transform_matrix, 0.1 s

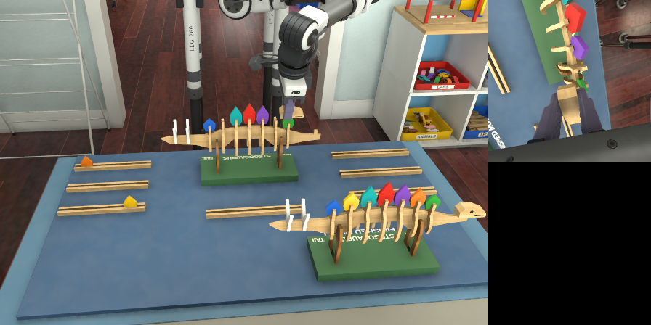R 652 86 222, -25 0 -97, -97 -1 25, 21. Base. Camera 1569 -99 739, -81 7 -59, 8 100 1
matrix: 0.010 -0.968 -0.251 0.652 -1.000 -0.011 0.000 0.086 -0.003 0.251 -0.968 0.222; gripper: 0.021
base: 0.000 0.000 0.000

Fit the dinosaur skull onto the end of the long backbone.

matrix: 0.010 -0.956 -0.292 0.637 -1.000 -0.010 0.000 0.140 -0.003 0.292 -0.956 0.212; gripper: 0.000
